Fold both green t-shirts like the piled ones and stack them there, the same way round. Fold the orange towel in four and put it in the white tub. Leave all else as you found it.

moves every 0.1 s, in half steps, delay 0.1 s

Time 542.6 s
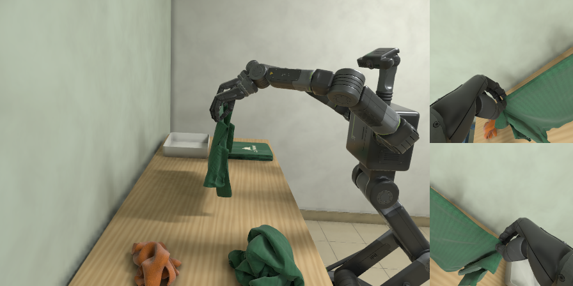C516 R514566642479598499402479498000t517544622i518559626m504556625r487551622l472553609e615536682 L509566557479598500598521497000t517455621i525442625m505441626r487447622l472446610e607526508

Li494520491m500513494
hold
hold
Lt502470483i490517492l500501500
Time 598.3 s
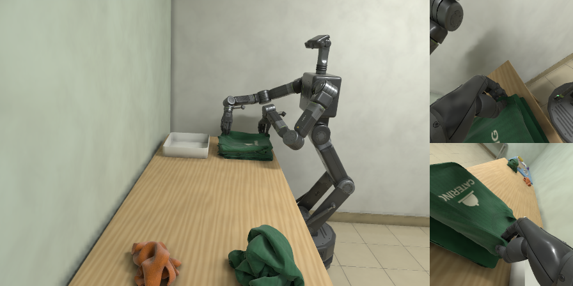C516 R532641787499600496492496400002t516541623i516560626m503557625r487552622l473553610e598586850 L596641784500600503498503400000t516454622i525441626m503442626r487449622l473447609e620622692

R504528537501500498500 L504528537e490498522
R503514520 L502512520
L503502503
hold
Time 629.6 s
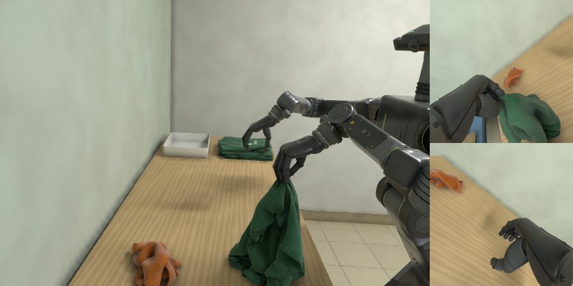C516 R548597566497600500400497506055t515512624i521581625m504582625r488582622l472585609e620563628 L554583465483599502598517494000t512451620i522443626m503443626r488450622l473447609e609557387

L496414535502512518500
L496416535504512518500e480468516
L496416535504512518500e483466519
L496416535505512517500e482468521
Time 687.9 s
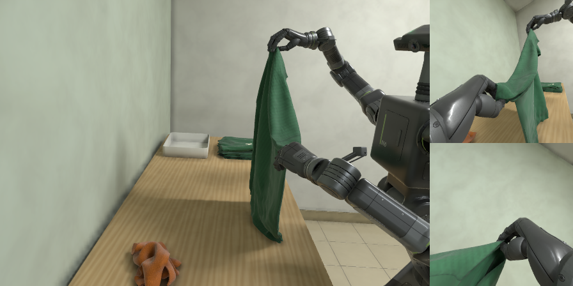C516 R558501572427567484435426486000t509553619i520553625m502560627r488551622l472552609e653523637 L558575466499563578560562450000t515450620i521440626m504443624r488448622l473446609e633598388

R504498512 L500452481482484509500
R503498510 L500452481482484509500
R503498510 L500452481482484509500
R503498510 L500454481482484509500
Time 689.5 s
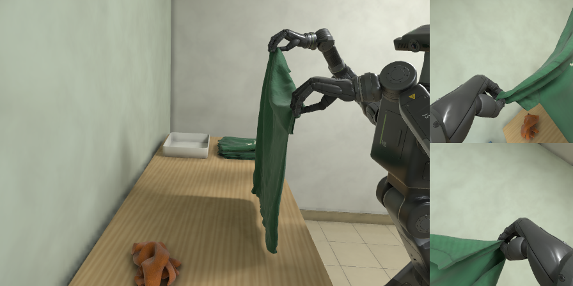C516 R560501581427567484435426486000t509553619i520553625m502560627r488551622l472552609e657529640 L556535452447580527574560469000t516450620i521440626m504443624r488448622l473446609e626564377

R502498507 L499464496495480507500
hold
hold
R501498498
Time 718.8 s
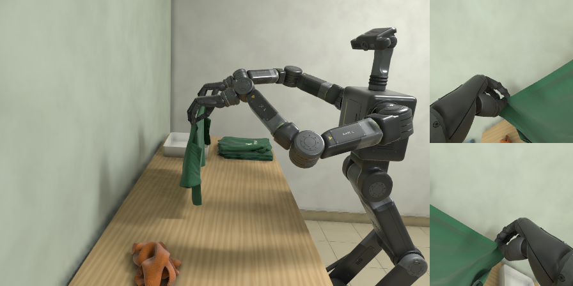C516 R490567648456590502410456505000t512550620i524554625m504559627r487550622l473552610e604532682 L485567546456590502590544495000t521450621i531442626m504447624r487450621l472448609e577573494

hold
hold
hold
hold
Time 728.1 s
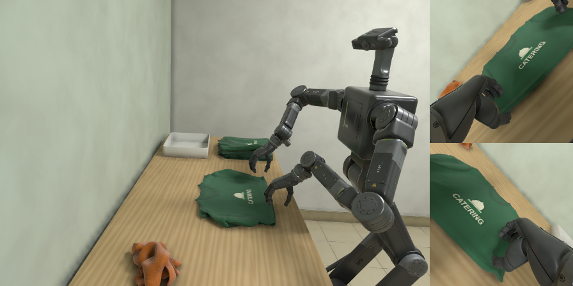C516 R565647632498600499402498479044t515517624i521576625m504577625r488577622l472579609e623560697 L572647547497600500595503470045t515483624i521423625m504423625r487423622l473421610e622611464

R462496446499466502500t500498500i500502500m500502500r500502500l500502500e445482468 L515498522502534501500t500502500i500498500m500498500r500498500l500498500
R462496444500466500500 L515498522500536500500
R462498444500466500500t500498500i500502500m500502500r500502500l500502500 L515498522501536498500t500502500i500498500m500498500r500498500l500498500
R462496444500464500500e446482456 L515498522501534498500
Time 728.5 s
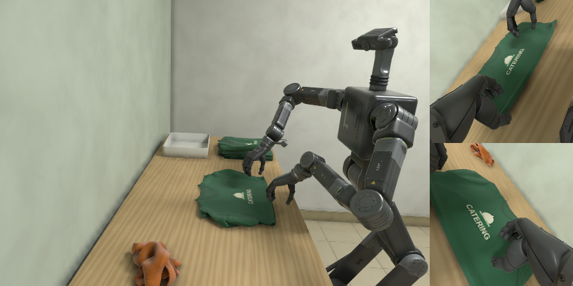C516 R556647620498600499412498452049t515515624i521579625m504579625r488579622l472581609e611556690 L575647553497600501582503444049t514485624i521421625m504421625r487421622l472419610e619608463

R463498447500464500500t500498500i500502500m500502500r500502500l500502500e450484455 L515498524500534500500t501502500i500498500m500498500r500498500l500498500
R463498447500466500500e448482448 L515496524500534500500
R465498448500468500500t500497500i500502500m500502500r500502500l500502500e443474438 L515498522500534500500t500503500i500498500m500498500r500498500l500498500
R472496458499474502500e455468442 L511498517502526501500t500502500
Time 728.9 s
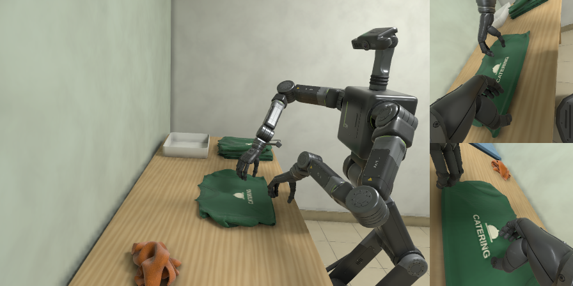C516 R548647608499600498427498431052t515513624i521580625m504581625r488581622l472584609e599552680 L578646558498600501566502424053t515487624i521419625m504419625r487419622l472416610e615605463

R481496470500480500500e463466447 L509498512502518501500e485490501
R487496476500486500500e469464449 L509496510500514500500
R481496474499488502500e488508481 L509496512500514500500
R483500477500486500500t501499500i500502500m500501500r500501500l500501500e510568520 L511500512501516498500t500501500i500498500m500499500r500498500l500499500
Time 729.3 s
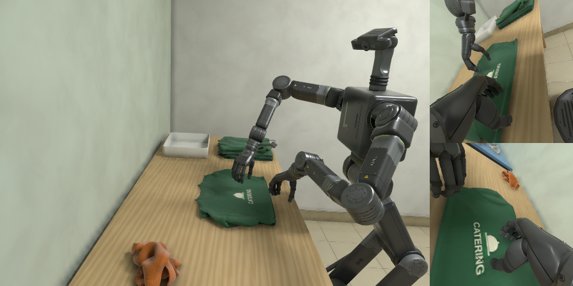C516 R543646601499600498439498421056t514511624i521582625m504582625r488582622l472585609e590545668 L580646561498600502553503415055t515488624i521418625m504418625r487418622l472415610e612603463

R479498469500476500500e507586515 L511498517500524500500
R470494460500468500500t500498500i500502500m500502500r500502500l500502500 L513494524500530500500t500502500i500498500m500498500r500498500l500498500
R465498448500464500500r500502500 L517498525500534500500
R462496444499464502500t500498500i500502500m500502500r500503500l501502500 L517496525502536501500t500502500i500498500m500498500r500498500
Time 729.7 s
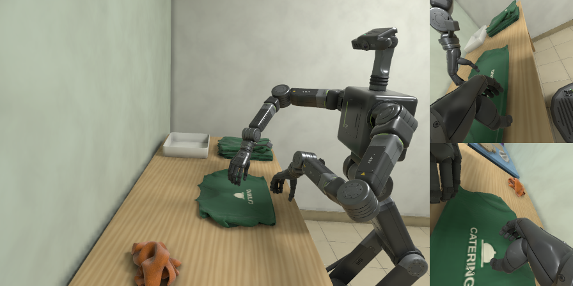C516 R537646594499600498452498412058t515510624i521583625m504583625r487583622l472586609e590559668 L582646564499600502538502408058t515489624i521417625m504417625r487416622l472414610e609601464

R463498443499464502500r500502500 L515498522500536500500t500502500l500499500
R464498445499464502500t500498500i500502500m500502500r500502500l500501500 L517498523500534500500t500502500i500498500m500498500r500498500l500498500
R463496447499464502500 L517496525500534500500t500502500
R468496453499468502500 L515496522500532500500
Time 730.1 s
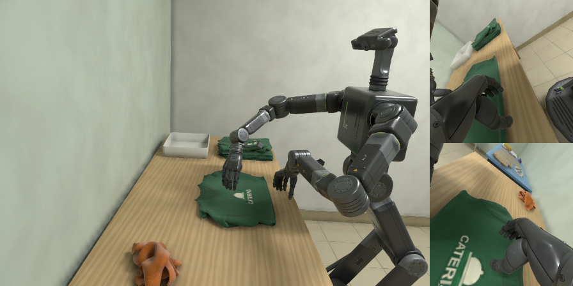C516 R529646582500600497476497403062t515509624i521585625m504585625r487586622l473588609e586570656 L585646569499600502513502401062t515491624i521415625m504415625r487414622l472411609e603600468

R483498471500480500500 L508498513500520500500l500499499
R495498490 L505498504l500499500
hold
hold
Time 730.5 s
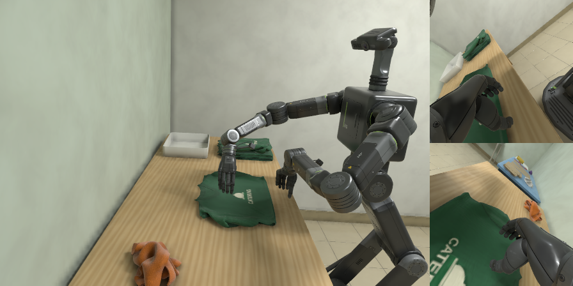C516 R524646575501600497492497400063t515508624i521586625m504586625r487587622l472588609e583574644 L587646572500600503498502400064t515493624i521414625m504414625r487414622l473413610e600598471

hold
hold
hold
R501498503 L501500503
hold
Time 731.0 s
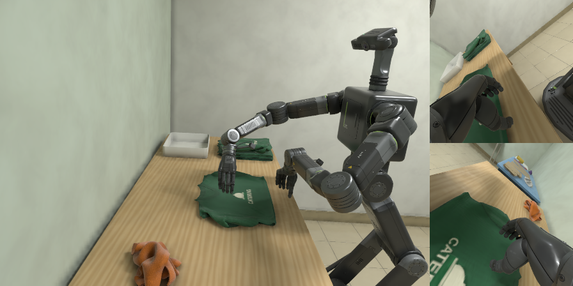C516 R524646575500600497492497400063t515508624i521586625m504586625r487587622l472588609e583574644 L587646572500600503498503400064t515493624i521414625m504414625r487414622l472411609e600598471

R503498503
hold
hold
hold
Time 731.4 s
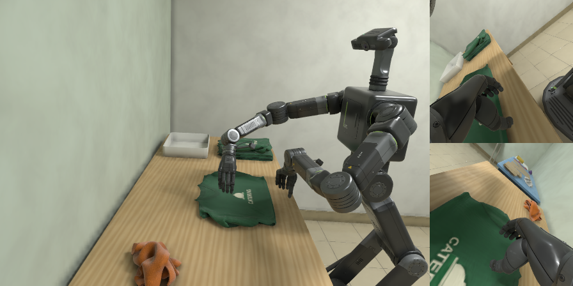C516 R524646576500600497492497400063t515508624i521586625m504586625r487587622l472588609e583574644 L587646573500600503498503400064t515493624i521414625m504414625r487414622l472411609e600599472

B501496500
B505487500
B510475500
B515464501
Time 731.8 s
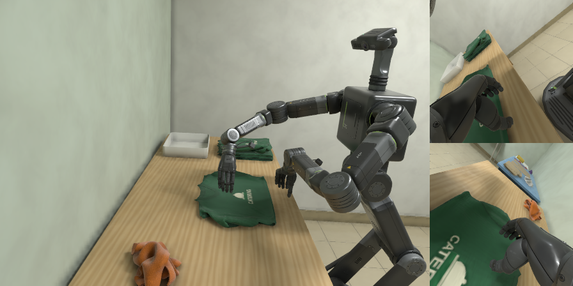C516 R524645578500600498492498400063t515508624i521586625m504586625r487587622l472588609e582574647 L586646575500600503498503400064t515493624i521414625m504414625r487414622l472411609e599599474

B519454501
B521447501
B522444500
B523443500
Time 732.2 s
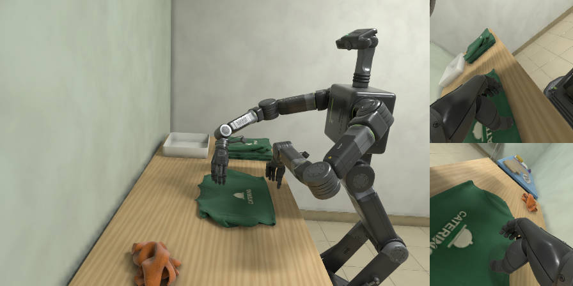C516 R516646601500600497492497400063t515508624i521586625m504586625r487587622l472588609e575575666 L578646598500600502498502400064t515493624i521414625m504414625r487414622l472411609e592599494

B522446501
B520450501
B517457501
B513466500
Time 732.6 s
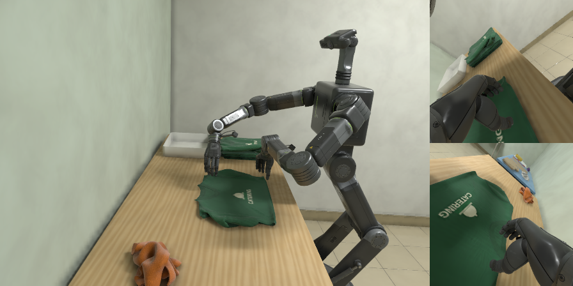C516 R508646622500600497492497400063t515508624i521586625m504586625r487587622l472588609e566574690 L571646619500600502498502400064t515493624i521414625m504414625r487414622l472411609e584599517

B509478500
B504490500
hold
hold
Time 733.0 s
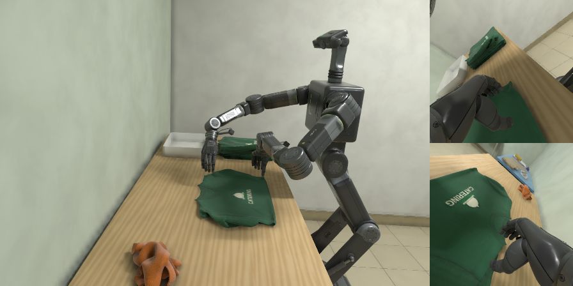C516 R504646633500600497492497400063t515508624i521586625m504586625r487587622l472588609e563574701 L567646630500600502498502400064t515493624i521414625m504414625r487414622l472411609e580598528

L503498499
hold
hold
hold
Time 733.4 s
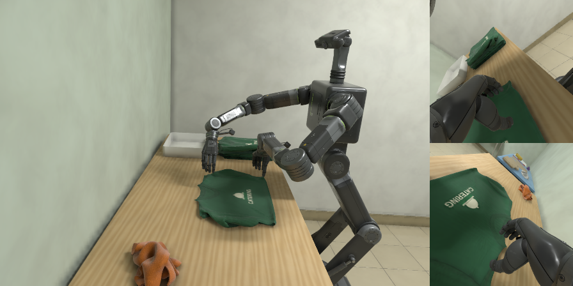C516 R505646632500600497492497400063t515508624i521586625m504586625r487587622l472588609e563574701 L567646629500600503499503400064t515493624i521414625m504414625r487414622l472411609e580599528

hold
hold
hold
hold
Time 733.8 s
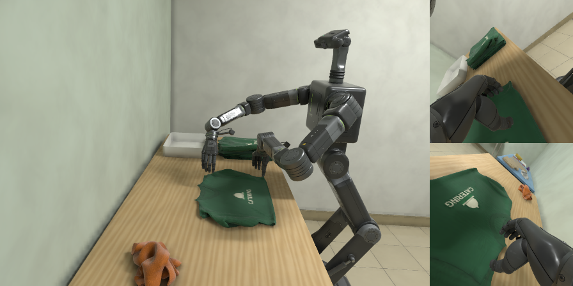C516 R505646632500600497492497400063t515508624i521586625m504586625r487587622l472588609e563574701 L567646629500600503498503400064t515493624i521414625m504414625r487414622l472411609e580599528

R504522506 L502522501
R509546510 L504546499
R511558512 L507558498
R509552510499502502500 L505556498
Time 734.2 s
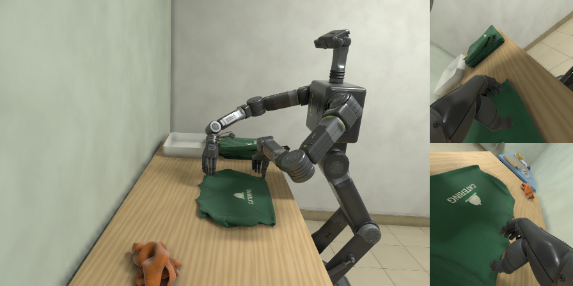C516 R506652633500600497492497400063t515508624i521586625m504586625r487587622l472588609e564577700 L568652629500600502499502400064t515493624i521414625m504414625r487414622l472411609e582600528

R508544507 L504544499
R505532504 L502532501
R502526501 L502526501
R503522499 L502524501
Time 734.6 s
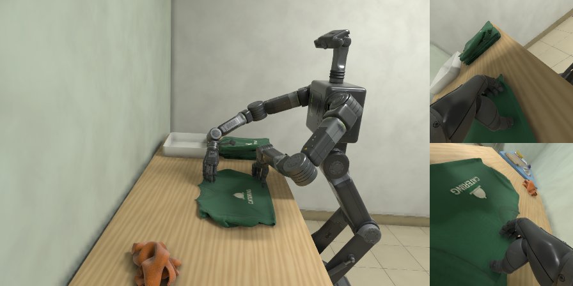C516 R506661634500600497491497400063t515508624i521586625m504586625r487587622l472588609e565584699 L568661629500600502498502400064t515493624i521414625m504414625r487414622l472411609e584604529

R502512501 L502514501
R502504501
hold
hold
